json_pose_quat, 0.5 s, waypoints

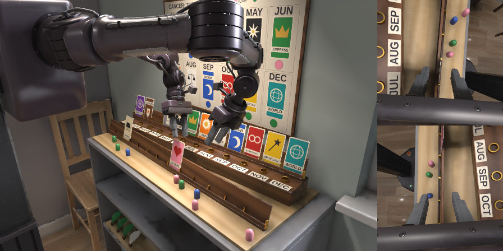R 426 -310 1075, -16 43 -89, 99 1 -17, 40. L 441 -137 1042, -26 -40 -88, -96 8 25, 37. Base. Camera -185 -823 1428, 65 67 -36, 71 -71 -2
{"right": {"position": [0.426, -0.310, 1.075], "rotation": [0.213, -0.698, -0.677, -0.095], "gripper": 0.040}, "left": {"position": [0.441, -0.137, 1.042], "rotation": [0.240, 0.677, -0.694, 0.053], "gripper": 0.037}, "base": [0.000, 0.000, 0.000]}

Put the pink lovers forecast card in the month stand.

{"right": {"position": [0.428, -0.309, 1.075], "rotation": [0.213, -0.698, -0.677, -0.093]}, "left": {"position": [0.428, -0.138, 1.005], "rotation": [0.246, 0.675, -0.694, 0.048]}}
